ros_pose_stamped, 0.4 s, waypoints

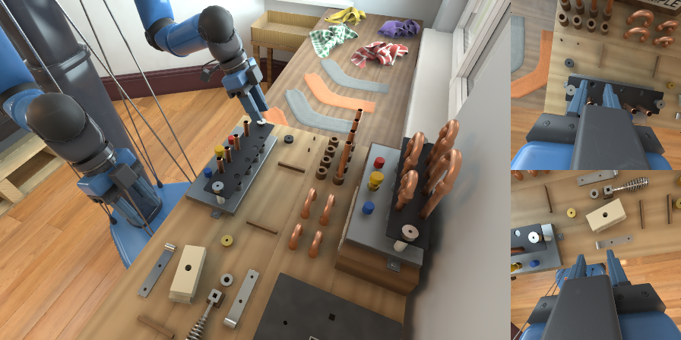R 387 -281 148, 38 0 -93, 0 -100 0, 40. L 479 74 164, 43 0 -90, 0 -100 0, 32. Base. Camera 736 -473 628, -30 59 -75, 91 42 -3
right_pose: {position: {x: 0.3866, y: -0.2809, z: 0.1484}, orientation: {x: -0.981, y: -0.001, z: -0.193, w: 0.000}}
right_gripper: {position: 0.0400}
left_pose: {position: {x: 0.4787, y: 0.0737, z: 0.1641}, orientation: {x: -0.976, y: -0.002, z: -0.219, w: 0.001}}
left_gripper: {position: 0.0316}
base: {forward: 0.0000, left: 0.0000, turn_left: 0.000}

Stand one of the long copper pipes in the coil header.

right_pose: {position: {x: 0.3874, y: -0.2809, z: 0.1481}, orientation: {x: -0.981, y: -0.001, z: -0.193, w: 0.000}}
left_pose: {position: {x: 0.6385, y: 0.0681, z: 0.1808}, orientation: {x: -0.976, y: -0.002, z: -0.219, w: 0.001}}
base: {forward: 0.0000, left: -0.0002, turn_left: 0.000}
